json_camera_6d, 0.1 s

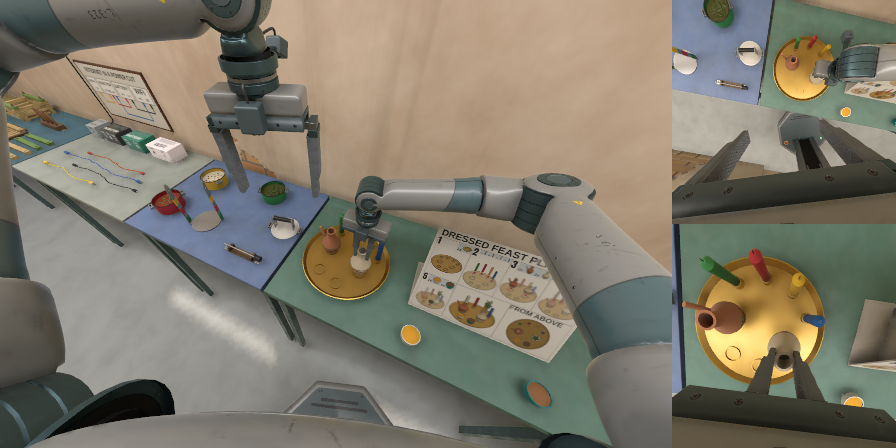R 87 99 741, 0 66 75, 90 33 -29, 30. L -107 -71 421, 0 66 75, 99 7 -7, 128. Base. Camera 739, 0 -66 -75
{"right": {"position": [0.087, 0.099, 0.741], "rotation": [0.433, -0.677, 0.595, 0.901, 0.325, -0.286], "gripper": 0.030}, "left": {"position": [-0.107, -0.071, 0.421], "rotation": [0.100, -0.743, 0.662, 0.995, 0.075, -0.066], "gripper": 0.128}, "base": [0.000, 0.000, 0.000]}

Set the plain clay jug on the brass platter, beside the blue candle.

{"right": {"position": [0.088, 0.100, 0.742], "rotation": [0.433, -0.677, 0.595, 0.901, 0.325, -0.287], "gripper": 0.020}, "left": {"position": [-0.107, -0.071, 0.421], "rotation": [0.100, -0.744, 0.661, 0.995, 0.075, -0.066], "gripper": 0.128}, "base": [0.000, 0.000, 0.000]}
